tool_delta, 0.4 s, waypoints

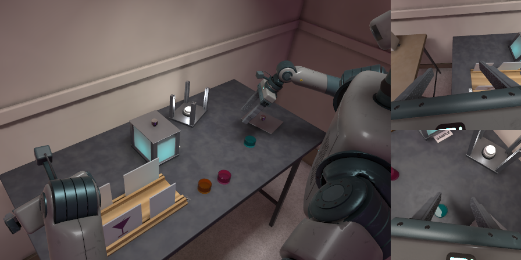R 282 782 1083, -47 88 2, 6 0 100, 80. L -289 563 417, -51 69 52, 68 -4 73, 128. Camera 908, 5 63 77, 100 -8 0

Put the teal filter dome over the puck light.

R416460510507511488500 L500500499500500500500
